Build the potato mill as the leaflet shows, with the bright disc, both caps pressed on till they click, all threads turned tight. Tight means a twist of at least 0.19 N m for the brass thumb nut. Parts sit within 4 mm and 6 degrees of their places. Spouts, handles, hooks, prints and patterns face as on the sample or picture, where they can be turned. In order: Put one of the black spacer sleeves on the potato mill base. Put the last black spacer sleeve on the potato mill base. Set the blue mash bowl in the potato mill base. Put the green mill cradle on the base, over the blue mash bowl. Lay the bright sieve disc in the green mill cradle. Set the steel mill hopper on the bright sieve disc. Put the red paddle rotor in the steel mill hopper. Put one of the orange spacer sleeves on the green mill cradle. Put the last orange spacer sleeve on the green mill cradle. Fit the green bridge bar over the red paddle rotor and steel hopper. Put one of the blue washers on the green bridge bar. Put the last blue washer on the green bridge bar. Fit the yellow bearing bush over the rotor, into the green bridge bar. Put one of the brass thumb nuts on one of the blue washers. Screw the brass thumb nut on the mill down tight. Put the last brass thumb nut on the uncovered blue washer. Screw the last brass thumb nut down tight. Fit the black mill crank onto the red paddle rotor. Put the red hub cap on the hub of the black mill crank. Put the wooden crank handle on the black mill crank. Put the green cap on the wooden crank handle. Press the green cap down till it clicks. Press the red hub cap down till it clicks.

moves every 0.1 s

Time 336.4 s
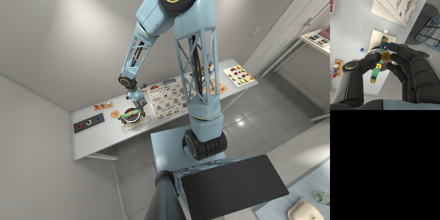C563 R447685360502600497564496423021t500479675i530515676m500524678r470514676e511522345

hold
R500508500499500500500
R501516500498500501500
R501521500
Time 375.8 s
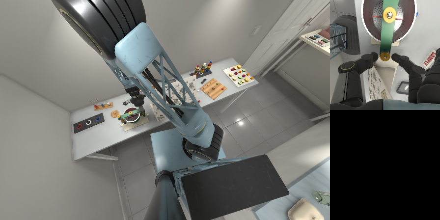C563 R448699359500600500455500589034t500470675i530624657m500527678r470624657e471526313

R501470501500502500500m500496500r500500499
R502457502500505500500t500503500m500497500e519477470
R505448506500508500500i500500501m500496499
R510446512500509500500t500509497i500496503m500484494r500500499
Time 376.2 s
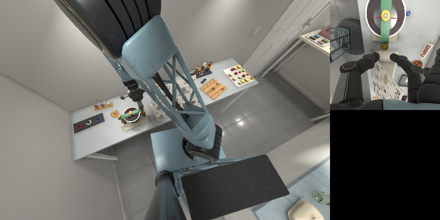C563 R450680361500600500462500592025t500474675i530625657m500522677r470620661e478517304

R517449521500509500500t500501501i500500501m500499501r500505496
R524457530500508500500t500505499i500498501m500494498r500504496
R530468537500508499500t500498502i500503498m500508503r500503497
R534479542500509499500r500505496
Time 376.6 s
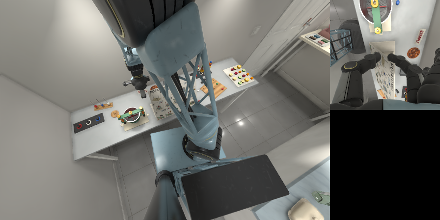C563 R459664373499600500473500596018t500477675i530624657m500518676r470618663e490510301

R537490545500509499500r500505496e503502517
R538498546501509500500r500505496
R538504546501508500500r500504496
R538506546501508500500
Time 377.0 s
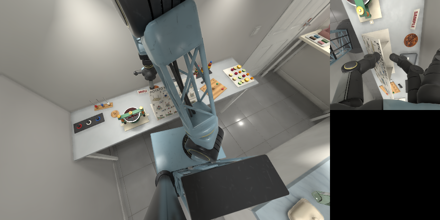C563 R473664389499600501483499599023t500476676i530625657m500522678r470623659e492512309

R538507546500508499500r500502498
R538507546501509499500r500504496
R538507545501509500500e497515533
R538506545501509500500
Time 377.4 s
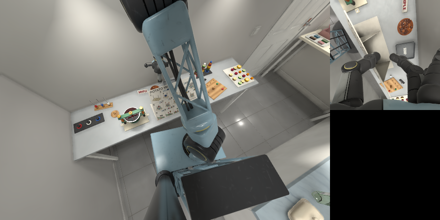C563 R490667409500600501497499600023t500476676i530625657m500522678r470622660e491517323

R538506546501509500500
R537507546501508500500r500505496
R539507544501508500500
R541507542501508500500r500503497
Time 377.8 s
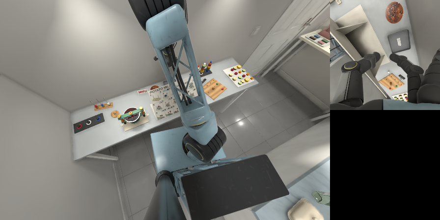C563 R505670427500600501508499600023t500476676i530625657m500522678r470625657e492525338

R543507540501509500500
R545507538501509500500e510520533
R547508535501509500500
R549508532501508500500
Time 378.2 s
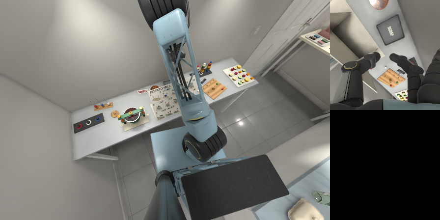C563 R524673442500600501521499598023t500476676i530625657m500522678r470625656e497533351

R551508529501508500500
R554508525501509499500
R555509521501509499500e521516525
R555509518501509500500e522516524
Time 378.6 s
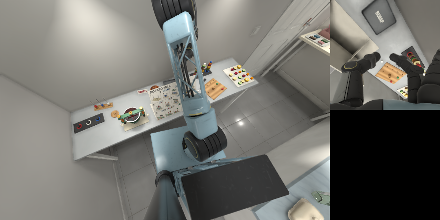C563 R545676452501600501532499595023t500476676i530625657m500522678r470625656e506540363

R557509515501508500500e525515522
R558509512501508500500e527514521
R557509511501508500500e528515520
R557510510501509500500e528516520
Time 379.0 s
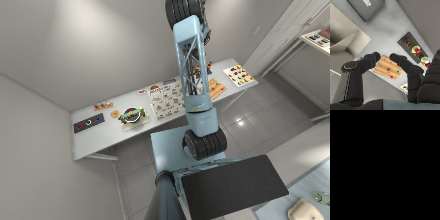C563 R565679456501600502542498591023t500476676i530625657m500522678r470625656e516546372

R557513511501509499500
R556518510501509499500
R552525509501508499500
R548532508501508500500
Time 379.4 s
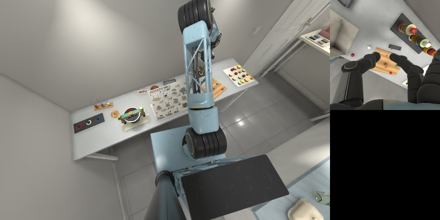C563 R590688461502600502553498585023t500476676i530625657m500522678r470625656e529555381

R541539507501509500500
R534546506501509500500e521538521
R525552505501508499500
R516554503501508499500
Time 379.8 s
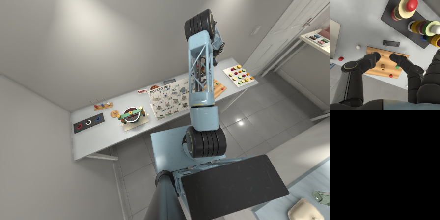C563 R603707463502600502563497578023t500476676i530625657m500522678r470625656e538570389

R509548502501507499500
R504537500501506499500
R501523501
R500510500
